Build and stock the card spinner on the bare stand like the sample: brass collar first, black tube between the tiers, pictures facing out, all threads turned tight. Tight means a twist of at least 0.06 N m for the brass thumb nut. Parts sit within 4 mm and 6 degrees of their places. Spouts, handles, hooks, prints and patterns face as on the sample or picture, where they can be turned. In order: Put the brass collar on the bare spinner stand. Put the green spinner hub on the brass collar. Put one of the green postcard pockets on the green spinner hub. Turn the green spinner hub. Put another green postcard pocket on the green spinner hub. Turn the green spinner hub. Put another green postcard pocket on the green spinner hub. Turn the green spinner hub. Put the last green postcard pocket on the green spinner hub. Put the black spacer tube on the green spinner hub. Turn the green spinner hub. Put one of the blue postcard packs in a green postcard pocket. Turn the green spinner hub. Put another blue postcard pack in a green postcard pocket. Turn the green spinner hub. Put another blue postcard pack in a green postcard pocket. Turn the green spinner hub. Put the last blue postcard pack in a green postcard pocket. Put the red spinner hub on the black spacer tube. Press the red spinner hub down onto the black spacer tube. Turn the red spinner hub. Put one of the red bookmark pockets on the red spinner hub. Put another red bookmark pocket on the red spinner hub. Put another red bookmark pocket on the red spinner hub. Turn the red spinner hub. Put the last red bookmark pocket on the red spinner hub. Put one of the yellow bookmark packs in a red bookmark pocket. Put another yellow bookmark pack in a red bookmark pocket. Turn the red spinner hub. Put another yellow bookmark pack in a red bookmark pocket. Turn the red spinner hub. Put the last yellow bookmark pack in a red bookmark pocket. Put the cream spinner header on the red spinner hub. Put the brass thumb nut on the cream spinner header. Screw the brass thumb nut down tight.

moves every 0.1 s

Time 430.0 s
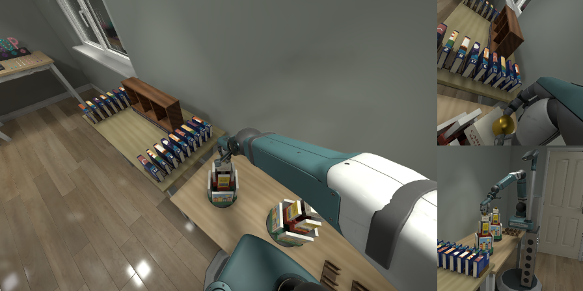C550 R508622340500600500462500593017t514525624i518569626m506544574e552530242 E537550

Ri497504500
Rt500497500
hold
hold
R500502502
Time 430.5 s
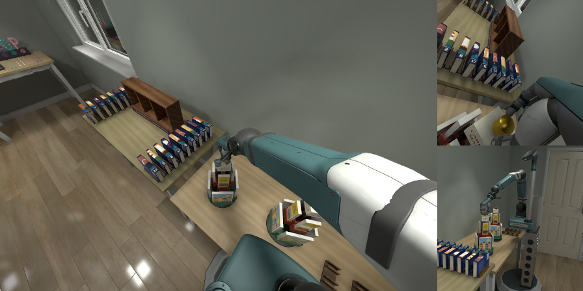C550 R508622340500600500462500593022t515521624i515573626m506544574e552530242 E537550

R499503504
R498502504
R497500503
R492500501501498500500
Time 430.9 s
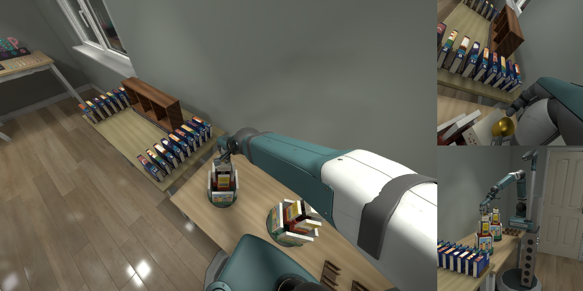C550 R507622342500600500462500593023t515520624i515573626m506544574e551530243 E537550

R487500500501497500500
R485500502500497500500
R487500506
R490500511500499500500t501503500
